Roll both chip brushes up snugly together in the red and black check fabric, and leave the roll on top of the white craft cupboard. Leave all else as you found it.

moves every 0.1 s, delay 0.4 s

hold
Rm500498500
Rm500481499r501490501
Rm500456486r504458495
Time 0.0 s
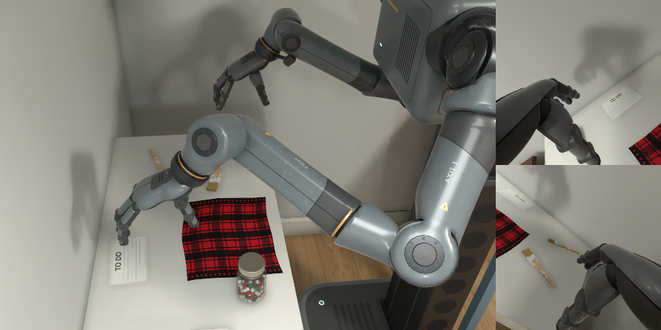C539 R499673527501600500401501490096t517487622i529606624m506607625r482607621e603657522 L462662409500600500599500511096t517513622i529394623m506393625r482393621e565640375

Ri500499500m500444464r505437468
Rm500457457r504447448
Rm500480468r501474453
hold
Rm500498493r500500492
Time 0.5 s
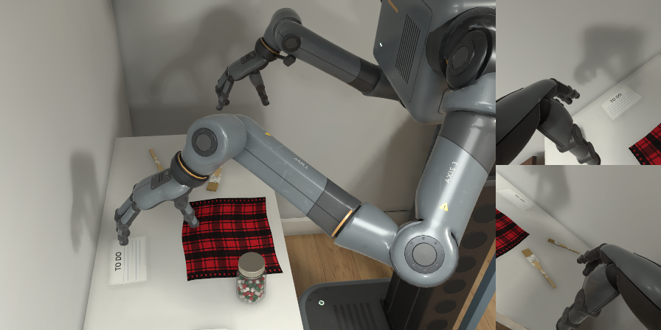C539 R499673527501600500401501490087t517487622i529606624m506575618r484580621e603657522 L462662409500600500599500511096t517513622i529394623m506393625r482393621e565640375

Rm500500495r500500497
Rm500500496 Lm500502500
Lm500519499r501511502
Lm500544486r504542495
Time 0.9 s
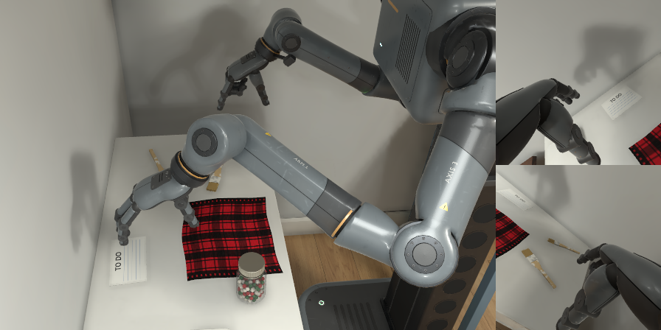C539 R499673527501600500401501490071t517487622i529605624m506544580r487540569e603657522 L462662409500600500599500511096t517513622i529394623m506393625r482393621e565640375

Li500501500m500556464r505563468
Lm500543457r504553450
Lm500520468r501526455
hold
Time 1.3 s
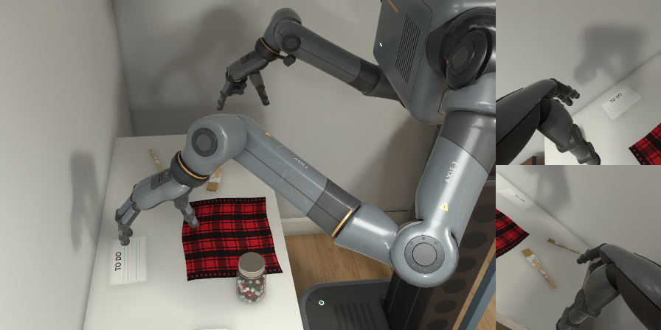C539 R499673527501600500401501490071t517487622i529605624m506544575r487540567e603657522 L462662409500600500599500511096t517513622i529394623m506398625r482395621e565640375

Lm500502493r500502492
Ri500499501 Li500501501m500500495r500500495
R500501499t500506502i499489502 L502501500t500494502i499511502m500500496r500499496
R499503498500501500500t500511502i498483500e501500506 L505502499t500489502i498517500
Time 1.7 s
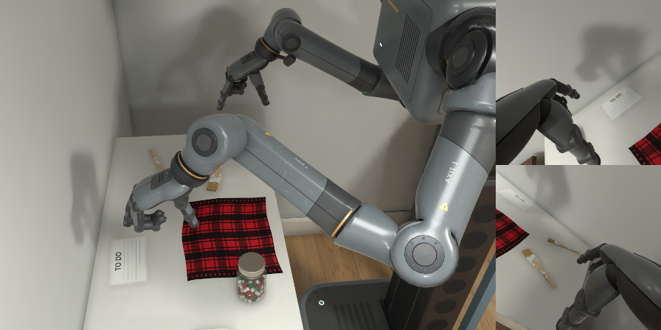C539 R499673527501600500401501490071t517487622i529605624m506544575r487540567e603657522 L462662409500600500599500511071t517513622i529395624m506456581r487460574e565640375

R497506497500503500500t500512502i499486499e502500509 L510504498t500488502i499514499
R496508495500504500500t500511500i499490493e502500507 L515505497t500489500i499510493
R495511493500505500500t500510494i499490486e502500507 L520508497t500490494i499510486
R494514491500506500500t500509491i499489486e501501510 L525510495t500491491i499511486
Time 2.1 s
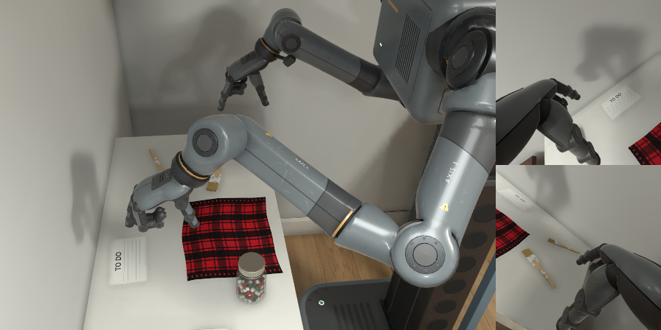C539 R499673526501600500400501490065t517490623i528599625m506544575r487540567e603657522 L462662409500600500599500511065t517510623i528401625m506456575r487460567e565640375

R492517489500508501500t500511485i499490490e499501510 L530512494t500489485i499510490
R491520488500509501500t500511488i500497497e498502509 L533513494t500489488i499510497
R490522487500509500500t500511492i500497499e495502507 L535514494t500489492i499510499
R489522487500510500500t500501501i500496499e493502507 L536515494t500490497i500505500
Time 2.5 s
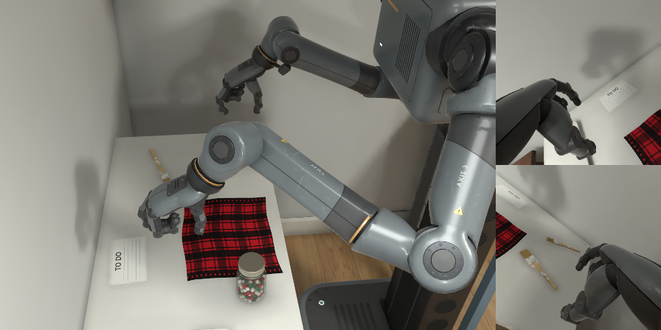C539 R497678524501600500400501497041t517505622i527580615m506544575r487540567e603657525 L469665408499600500599501511041t517495622i527420615m506456575r487460567e572641374

R490521487500510501500t501508499i499487497m500500497r500500498e491502506 L535514494t500490499i500505500
R490522486500510501500t500501499i500499500m500499500r500501500e490503505 L535515493t500499499i500502499
R490522486500509500500t501510495i500495498m500500499r500501498e488503505 L535514493t501494498i499509496m500500497r500500498
R490522487500509500500t500500499i501505502m500500502r500500501e486502505 L535514493t500501500i500501500m500501500r500501500
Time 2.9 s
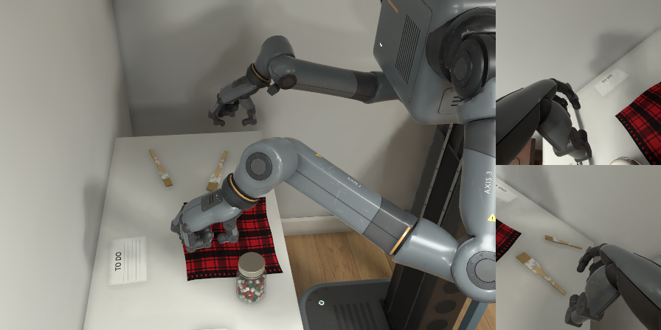C539 R493686519501600500400501510025t517518608i526574609m506544575r487540567e602658529 L484671405499600500599501510021t517482608i526432609m506456575r487460567e587642371

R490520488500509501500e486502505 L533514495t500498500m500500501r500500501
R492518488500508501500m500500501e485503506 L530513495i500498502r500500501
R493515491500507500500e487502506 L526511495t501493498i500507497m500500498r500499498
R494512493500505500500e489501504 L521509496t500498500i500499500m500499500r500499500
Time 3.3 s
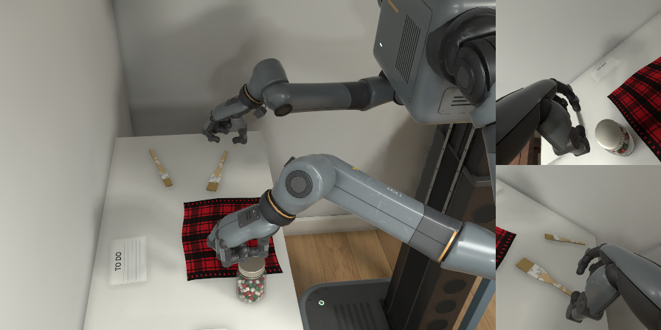C539 R489696513501600500403501524016t518524607i526568607m506544574r487541566e597659531 L499677402499600500599501510012t518475607i525438607m506456573r487460566e604640369

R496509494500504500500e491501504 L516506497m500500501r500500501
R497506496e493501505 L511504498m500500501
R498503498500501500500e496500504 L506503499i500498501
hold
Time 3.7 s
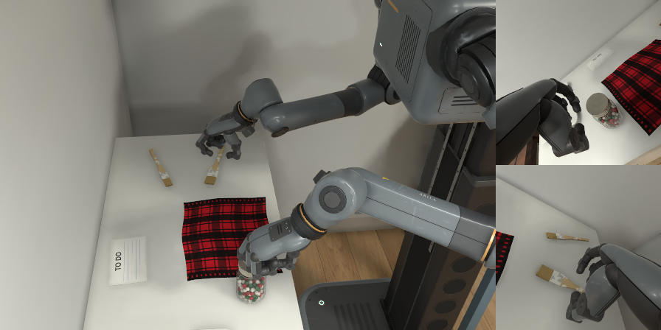C539 R485703509500600500406500534019t518522608i526571609m506544575r487540567e591660533 L510682400499600500599501510010t518473607i525437608m506456575r487460566e619635371

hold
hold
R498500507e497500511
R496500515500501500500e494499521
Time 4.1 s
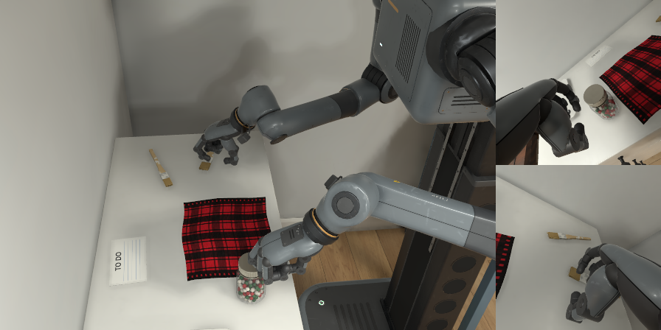C539 R484706507500600500408500538020t518521608i526571609m506544575r487540567e588660535 L516684399499600500599501510010t518472607i526435609m506456575r487460567e625633372

R493500526e495497522
R490500534499501500500e498497519
R489500539499501500500
R490500538
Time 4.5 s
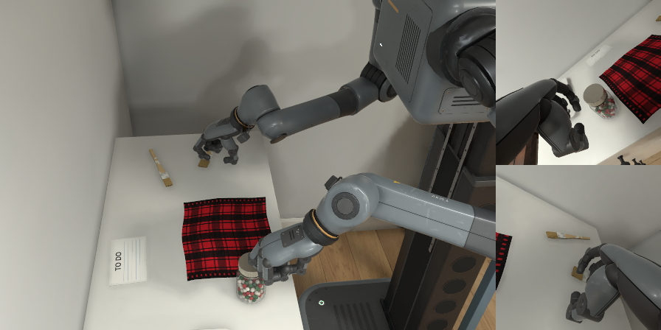C539 R484706509500600500408500538020t518521608i526571609m506544575r487540567e587660537 L516684399500600500599500510010t518472607i526435609m506456575r487460567e625633372

R492499529500501501500
R495499519
R497500509
R499500503
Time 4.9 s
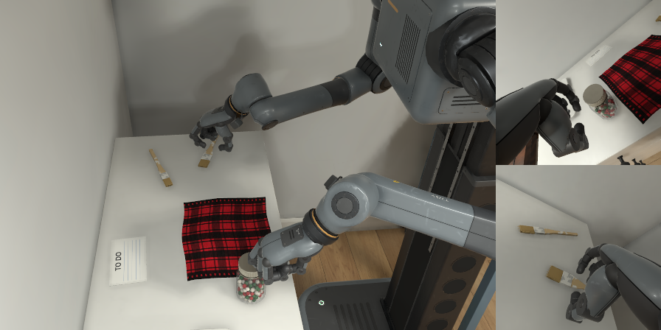C539 R480706523500600499408501540020t518521608i526571609m506544575r487540567e586659545 L516684399500600500599500510011t518472607i526435609m506456575r487460567e625633372

hold
hold
R500504500
R500512499501499499500
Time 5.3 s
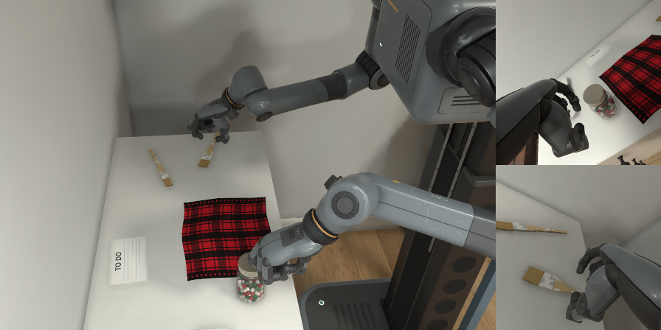C539 R478706531500600499409500540020t518521608i526571609m506544575r487540567e585658549 L516684399500600500599500510011t518472607i526435609m506456575r487460567e625633372

R500516499
R500515499
R500512500
R500508500
R500505500
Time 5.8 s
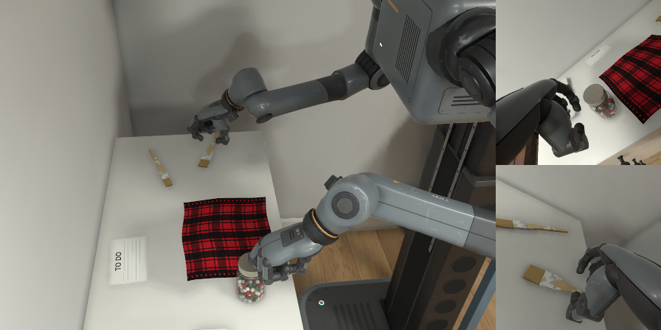C539 R478708530500600500408500540020t518521608i526571609m506544575r487540567e585659549 L516684399500600500599500510011t518472607i526435609m506456575r487460567e625633372

R500504500
Ri500501500
R500504500
Rt499499500
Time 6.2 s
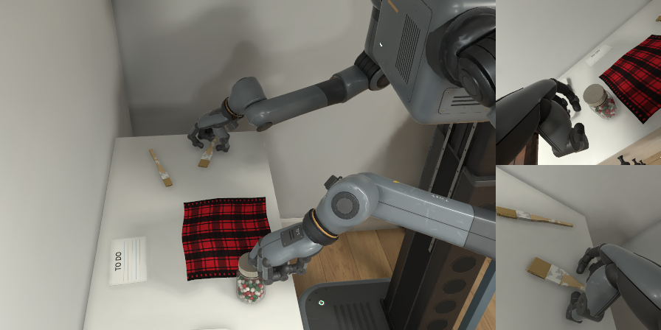C539 R478714530500600500408500540020t518521608i526571609m506544575r487540567e585659548 L516684399500600500599500510011t518472607i526435609m506456575r487460567e625633372

Rt499499501
Ri500501501
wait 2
R501503501t500504501i499496501
R501502501
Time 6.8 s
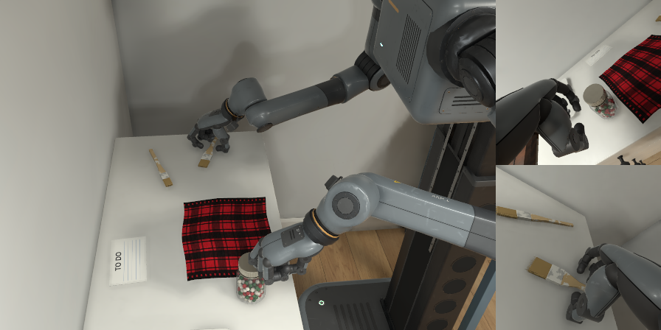C539 R478714530500600500408500540020t517521607i526571608m506544575r487540567e585659548 L516684399500600500599500510011t518472607i526435609m506456575r487460567e625633372

Rt500504500i499495500
R501502501500500500500t500503500i499495500
Ri499495500
Rt500502500i499495500
Rt500503500i499495500
R500501500t500503500i499495500
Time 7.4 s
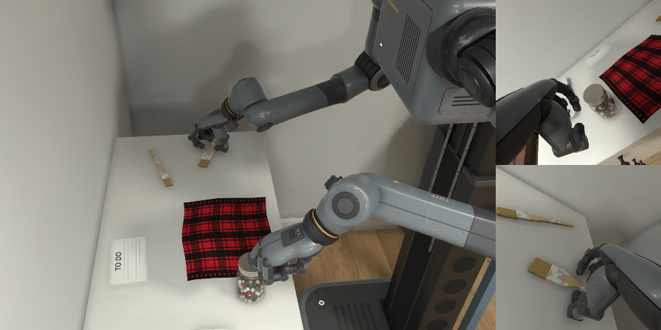C539 R478714530500600500408500540015t517524608i526567609m506544575r487540567e585659548 L516684399500600500599500510011t518472607i526435609m506456575r487460567e625633372

Rt500501500i500499500
R500502500i500499499m500500499r500500499
Rt501503499i500497498m500500497r500500497
Rt501505498i500495497
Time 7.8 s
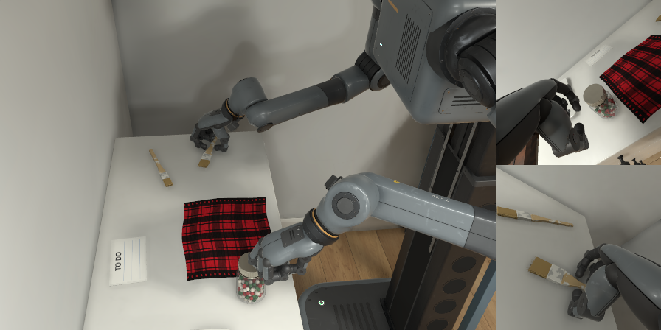C539 R478714530500600500408500539010t517526607i525562609m506544575r487540567e585659548 L516684399500600500599500510011t518472607i526435609m506456575r487460567e625633372

R500501501m500500497r500500497
Rt501505499i500493498m500500497r500500497
Rm500500497r500500497
Rm500500497r500500497
Rm500500497r500500497
R500500500
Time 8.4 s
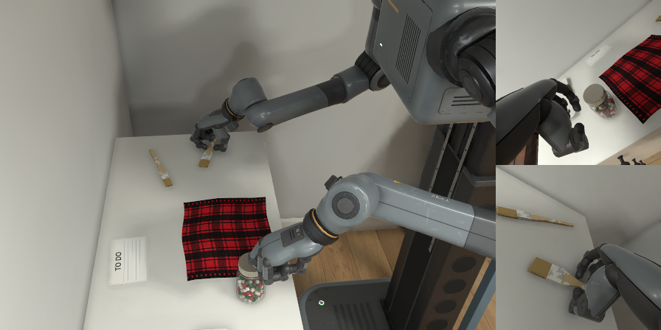C539 R478714530500600500408500539007t517529607i525561608m506544572r487540564e585659548 L516684399500600500599500510011t518472607i526435609m506456575r487460567e625633372

R500499500m500500497r500501497
R501497499
R501492498500499500500m500500497
R502486495m500501498r500501499
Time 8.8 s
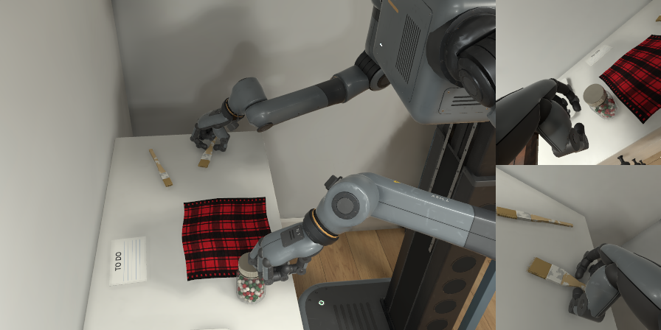C539 R478714530500600500408500539007t517529607i525560609m506544568r487540560e585659548 L516684399500600500599500510011t518472607i526435609m506456575r487460567e625633372

R503481490500498500500
R505480482500497500500
R508482473500496500500
R511487464500495500500
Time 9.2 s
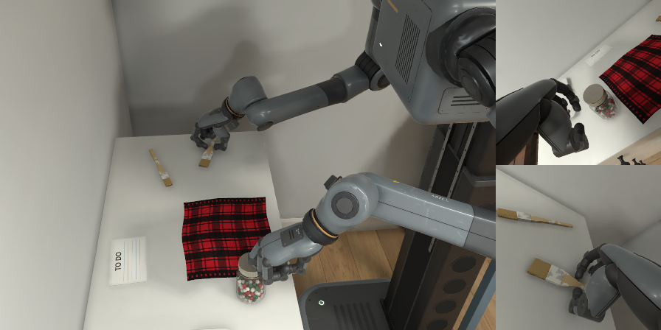C539 R478712530500600500408500539007t517528608i525560609m506544565r487541557e585659548 L515684399500600500599500510011t518472607i526435609m506456575r487460567e625633372

R513493457500495500500
R514497453500495499500e497502492
R514499451500495499500e490501498
R513500451500495500500e489501496
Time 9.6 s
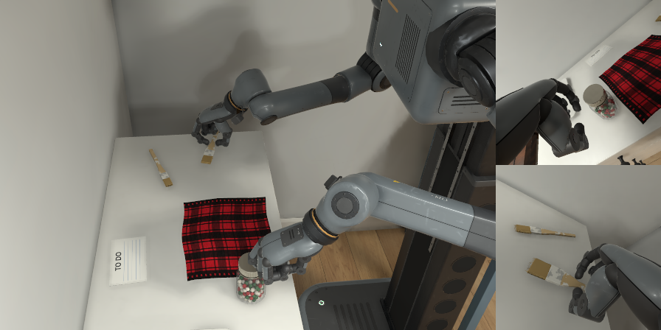C539 R479705524500600500407500536008t517528608i525560609m506545564r487542557e586659546 L516684399500600500599500510011t518472607i526435609m506456575r487460567e625633372

R514500450500495500500e485501496
R514500450499495500500e484501494
R514500451499495500500e480501493
R514500450499495500500e475500493
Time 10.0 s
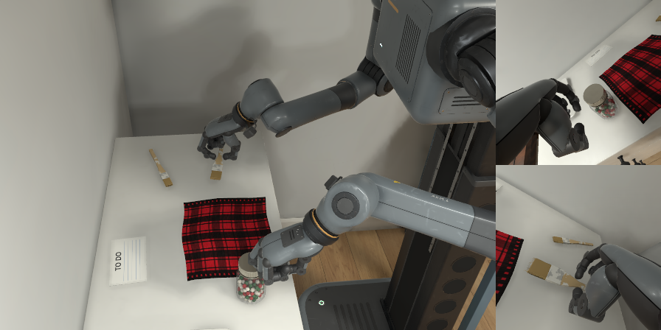C539 R486702503500600500404500528008t517528608i525560609m506545564r487542557e585660543 L516684399500600500599500510011t518472607i526435609m506456575r487460567e625633372

R514500450500495500500e468498494
R514502453500495499500e465496492
R513505457500495499500e470496489
R510508464499495500500e482498485
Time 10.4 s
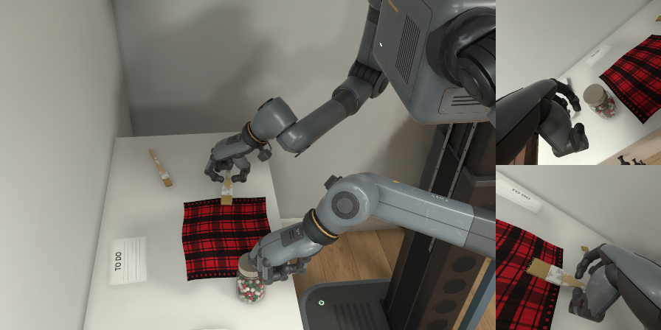C539 R492702481500600500402500521008t517528608i525560609m506545564r487542557e578660540 L516684399500600500599500510011t518472607i526435609m506456575r487460567e625633372

R508510471499496500500e492499485
R506510480499497499500
R503509489500497500500
R502506495
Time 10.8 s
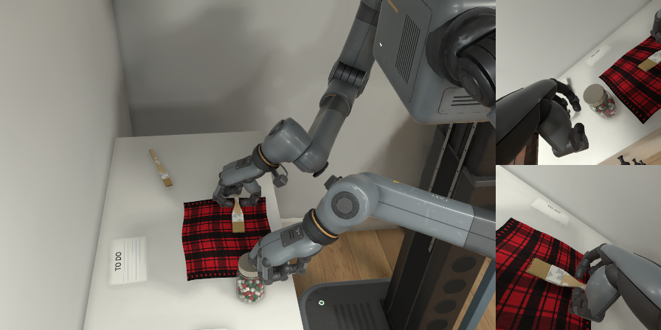C539 R497703461500600501401500514008t517528608i525560609m506545564r487542557e565659536 L515684399500600500599500510011t518472607i526435609m506456575r487460567e625633372

hold
R500500500499500499500
hold
hold
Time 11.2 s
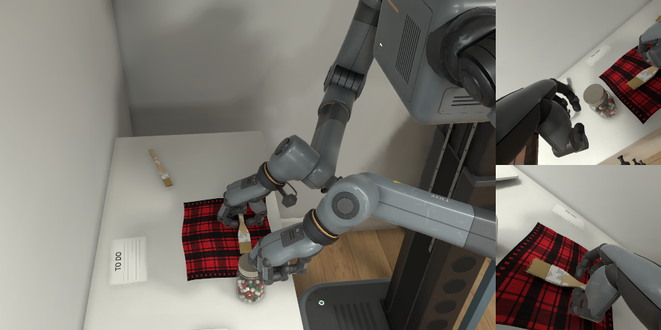C539 R500707451500600500400500509008t517528608i525560609m506545564r487542557e562659531 L516684399500600500599500510011t518472607i526435609m506456575r487460567e625633372

R500504502500501500500
R501508503500502501500
R501511504500503501500
R501511503
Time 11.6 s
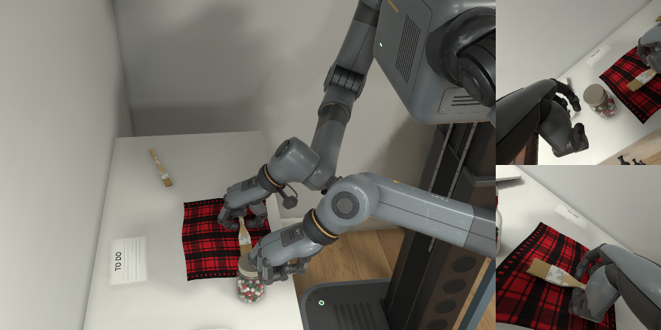C539 R500708451501600500400501508008t517528608i525560609m506545564r487542557e562659531 L516684399500600500599500510011t518472607i526435609m506456575r487460567e625633372

R500508501
R500505500
R500502500
R500502501
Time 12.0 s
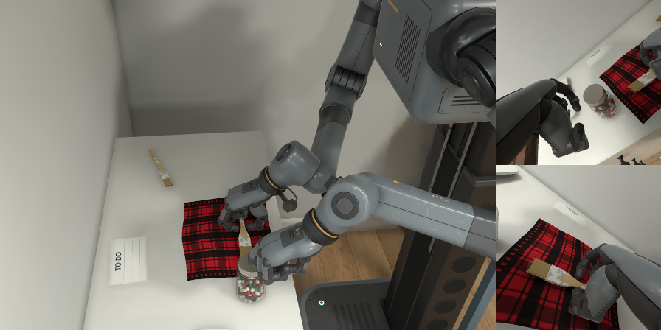C539 R500711452500600500401500511008t517528608i525560609m506545564r487542557e563659531 L516684399500600500599500510011t518472607i526435609m506456575r487460567e625633372

R500502505
R499502509t501507498i500492497r500501500
R498502511
R498501512
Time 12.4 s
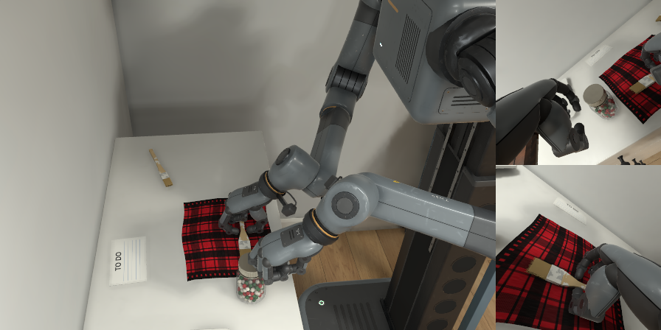C539 R500713452500600500401500511007t517528608i525560609m506545564r487542557e563659531 L516684399500600500599500510011t518472607i526435609m506456575r487460567e625633372

R499502512
R499502511
R500501507
R500501504
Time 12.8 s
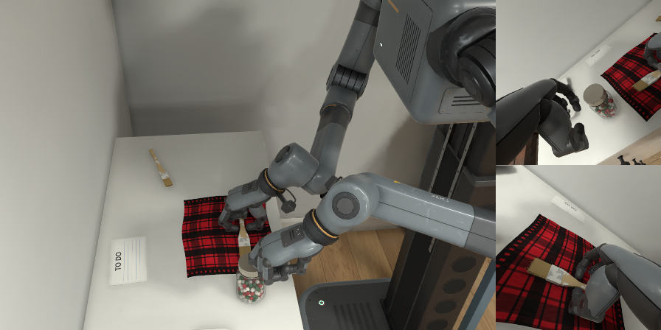C539 R500713455500600499401500511007t517528608i525560610m506545564r486543557e564659533 L516684399500600500599500510011t518472607i526435609m506456575r487460567e625633372

Rt501504498i500496497m500500502r500499502
Rt500499499i500503499m500499507r500499505
Rt500496501i501508499m500500508r500498509
Rt500495502i501509500
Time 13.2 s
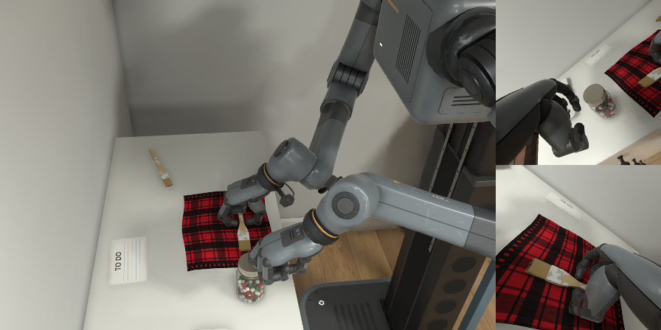C539 R500713459500600499401500511007t517528608i525560610m506545564r486543557e565659537 L516684399500600500599500510011t518472607i526435609m506456575r487460567e625633372

Rt501495500i501508500m500500505r500499505
R500500500i500503500
Rt500497500
Rt500498500i500499500m500500501
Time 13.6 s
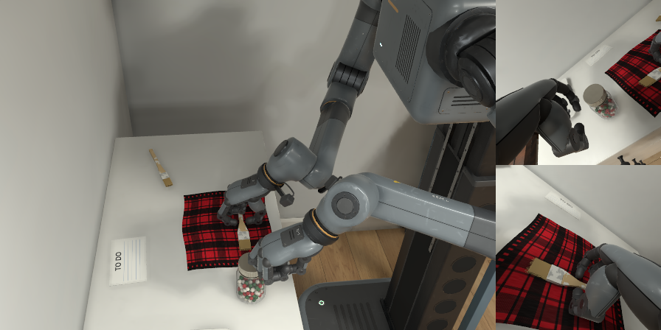C539 R500714459500600500401500511009t517527607i525563609m506544570r487541561e565659537 L516684399500600500599500510011t518472607i526435609m506456575r487460567e625633372

Rt500501500i500499500
Rt500504499i500497499m500500498r500500498
Rt500507499i499495498m500500497r500500497
hold
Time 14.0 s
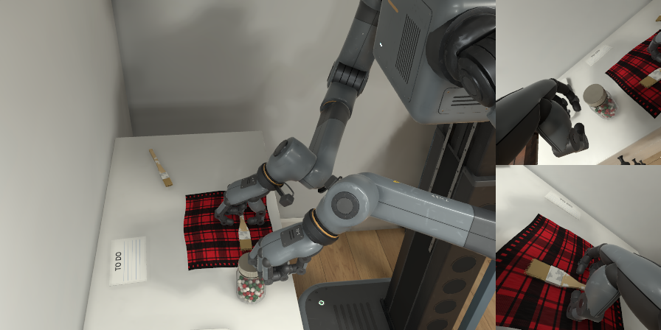C539 R500714459500600500401500511017t518523607i526569609m506544575r487540566e565659537 L516684399500600500599500510011t518472607i526435609m506456575r487460567e625633372

Rt500498501i500502501m500500502r500500502
hold
hold
R500498500
R500494500
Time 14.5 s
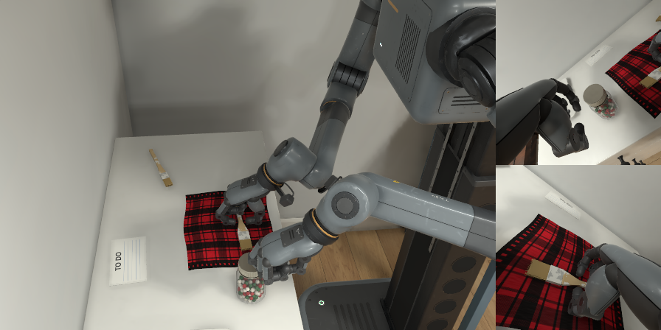C539 R500714459500600500401500511009t518529607i526565607m506544572r487540564e565659537 L516684399500600500599500510011t518472607i526435609m506456575r487460567e625633372

R500489501
R498484502t500497500i500503500e496499503
R495479505500498500500
R491475508500497500500t500497500
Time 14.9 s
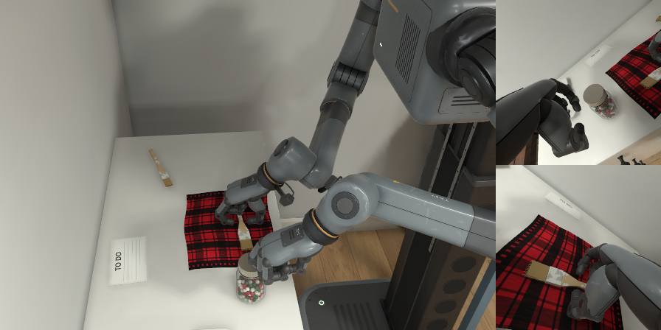C539 R500713459500600500401500511015t518525608i526569609m506544575r487540567e565659537 L516684399500600500599500510011t518472607i526435609m506456575r487460567e625633372

R484476516501496500500
R475479522501495500500
R468487528500494499500
R462493533500493500500e485489526
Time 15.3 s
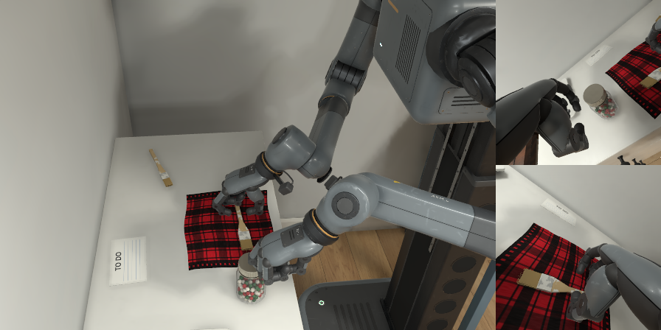C539 R498705460500600499400500509019t517522608i526571609m506544575r487540567e564659538 L516684399500600500599500510011t518472607i526435609m506456575r487460567e625633372

R460497536500493500500e484487527
R458498538500494500500e484486525
R459499538500494500500e485486523
R459499537500494500500
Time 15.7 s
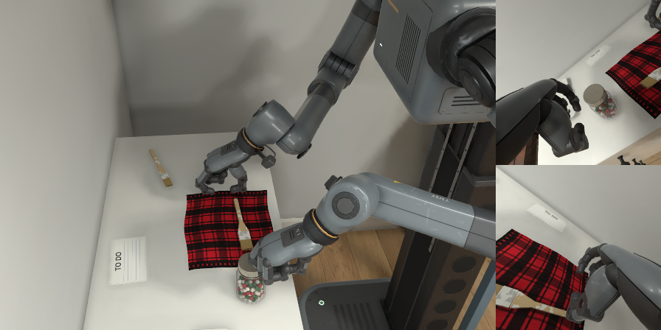C539 R487698471500600500400500501020t517521608i526572609m506544575r487540567e560657545 L516684399500600500599500510011t518472607i526435609m506456575r487460567e625633372

R459500537500494500500
R459500537500494501500
R462504534500494501500
R467509530500494500500
